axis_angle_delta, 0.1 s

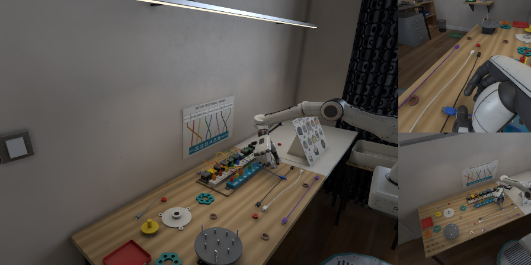R 618 37 67, -56 -3 -83, -6 100 0, 12, tips 24 43 155, 25 91 156, 9 62 105, -14 57 94, -30 56 85. Base. Camera 241 1260 717, 57 -75 -35, -80 -61 1

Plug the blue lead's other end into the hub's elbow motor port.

position: -0.3 0.0 -2.2; rotation: -0.16 -0.99 0.00 0.9; thumb: 0.0 0.0 0.0; index: 0.0 0.0 0.0; middle: 0.0 0.0 0.0; ring: 0.0 0.0 0.0; little: 0.0 0.0 0.0
base: 0.0 0.0 0.0
